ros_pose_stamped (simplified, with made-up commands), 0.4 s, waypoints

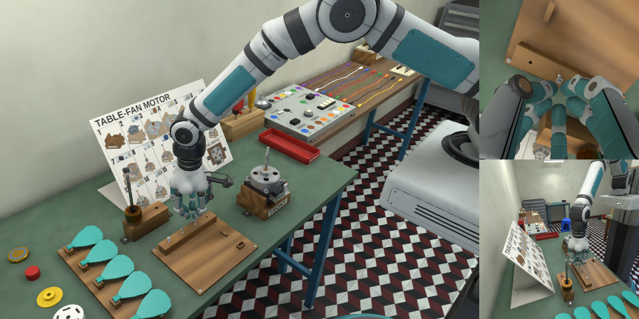R 576 340 83, 0 0 -100, 46 89 0, 17, tips 0 -16 147, 16 -5 146, 10 14 146, -10 13 147, -16 -5 147. Base. Camera 4 819 761, 54 -62 -57, -74 -68 4
pose: {position: {x: 0.5759, y: 0.3402, z: 0.0828}, orientation: {x: -0.234, y: -0.972, z: -0.001, w: 0.001}}
gripper: {position: 0.0172}
thumb: {thumb_x: 0.0000, thumb_y: -0.0164, thumb_z: 0.1465}
index: {index_x: 0.0159, index_y: -0.0050, index_z: 0.1465}
middle: {middle_x: 0.0099, middle_y: 0.0136, middle_z: 0.1463}
ring: {ring_x: -0.0100, ring_y: 0.0131, ring_z: 0.1468}
little: {little_x: -0.0156, little_y: -0.0051, little_z: 0.1466}
base: {forward: 0.0000, left: 0.0000, turn_left: 0.000}

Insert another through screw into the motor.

pose: {position: {x: 0.5692, y: 0.3372, z: 0.0468}, orientation: {x: -0.235, y: -0.972, z: 0.000, w: 0.001}}
thumb: {thumb_x: 0.0000, thumb_y: -0.0165, thumb_z: 0.1465}
index: {index_x: 0.0160, index_y: -0.0051, index_z: 0.1465}
middle: {middle_x: 0.0099, middle_y: 0.0138, middle_z: 0.1462}
ring: {ring_x: -0.0101, ring_y: 0.0132, ring_z: 0.1468}
little: {little_x: -0.0154, little_y: -0.0055, little_z: 0.1466}
